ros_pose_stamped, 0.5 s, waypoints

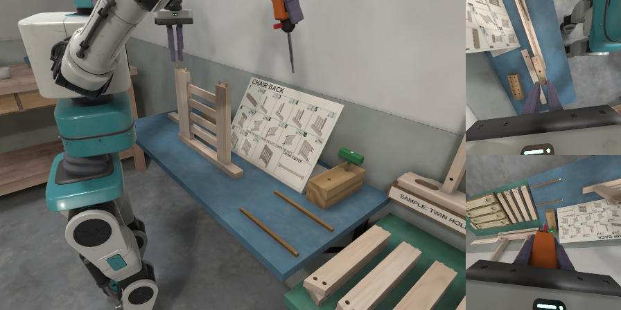R 463 -337 519, 41 -13 -90, 13 99 -8, 42. L 343 243 341, -1 0 -100, -100 -9 1, 17. Base. Camera 101 -909 563, 33 81 -49, 93 -38 1
right_pose: {position: {x: 0.4629, y: -0.3369, z: 0.5193}, orientation: {x: 0.054, y: 0.974, z: -0.055, w: 0.212}}
right_gripper: {position: 0.0418}
left_pose: {position: {x: 0.3428, y: 0.2426, z: 0.3406}, orientation: {x: 0.739, y: -0.674, z: -0.003, w: 0.002}}
left_gripper: {position: 0.0172}
base: {forward: 0.0000, left: 0.0000, turn_left: 0.000}

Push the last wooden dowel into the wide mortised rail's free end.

right_pose: {position: {x: 0.4625, y: -0.3367, z: 0.5203}, orientation: {x: 0.054, y: 0.974, z: -0.055, w: 0.212}}
right_gripper: {position: 0.0318}
left_pose: {position: {x: 0.3427, y: 0.2434, z: 0.3406}, orientation: {x: 0.739, y: -0.674, z: -0.004, w: 0.002}}
left_gripper: {position: 0.0002}
